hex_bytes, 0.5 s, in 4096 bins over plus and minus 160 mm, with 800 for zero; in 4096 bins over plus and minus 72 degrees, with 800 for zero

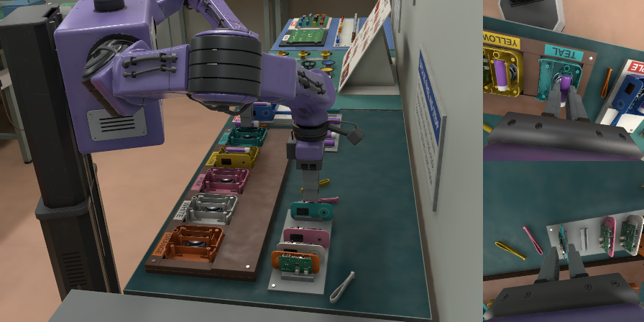R 106 547 950, 0 100 0, -20 0 -98, 21. L -21 548 1356, 0 100 0, 21 0 98, 16. Base. Camera 618, -3 44 90, 100 6 0

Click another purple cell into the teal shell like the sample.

800800800800800800C6A7F77FD84B80080080EFFF800800800
